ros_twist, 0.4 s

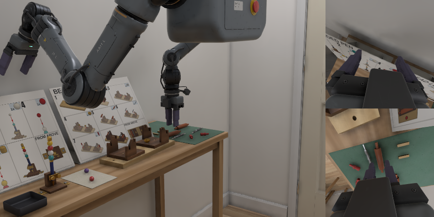R 414 -331 59, 0 0 -100, 100 -6 0, 28. L 614 292 344, 48 21 -85, 26 -96 -8, 94. Base. Camera -584 1007 464, 61 -77 -20, -79 -61 -2

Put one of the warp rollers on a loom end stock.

right_twist: {linear: {x: 0.000, y: 0.000, z: -0.010}, angular: {x: 0.00, y: 0.00, z: 0.00}}
right_gripper: {position: 0.028}
left_twist: {linear: {x: 0.000, y: 0.000, z: 0.000}, angular: {x: 0.00, y: 0.00, z: 0.00}}
left_gripper: {position: 0.094}
cmd_vel: {linear: {x: 0.000, y: 0.000}, angular: {z: 0.000}}
